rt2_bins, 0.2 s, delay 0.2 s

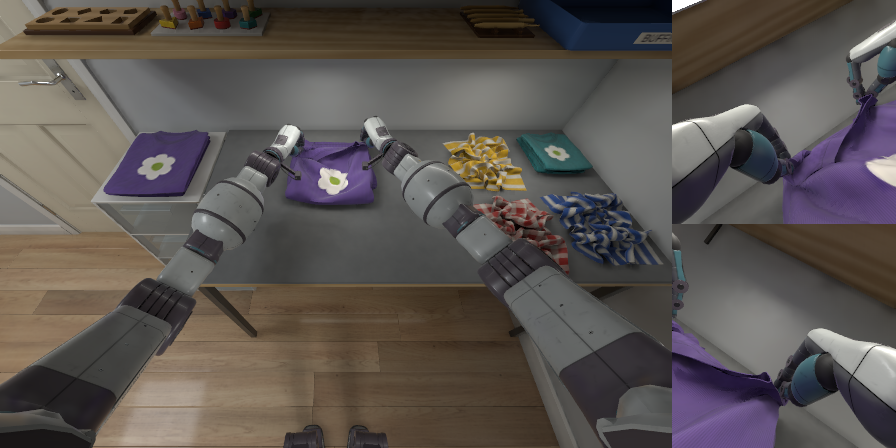R 997 -112 867, 64 17 -75, 73 18 66, 0, tips 19 54 152, 31 61 154, 5 63 155. L 951 133 866, 63 -17 -76, -73 19 -65, 0, tips 25 -49 154, 27 -70 154, 10 -64 156. Base. Head 0 54. Camera 156 0 1487, 58 0 -81, 0 -100 0

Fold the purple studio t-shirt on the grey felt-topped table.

0 132 128 124 128 129 128 255 128 128 128 128 128 128 128 128 128 132 129 124 128 130 130 255 128 128 128 128 128 128 128 128 128 128 128 128 128 128
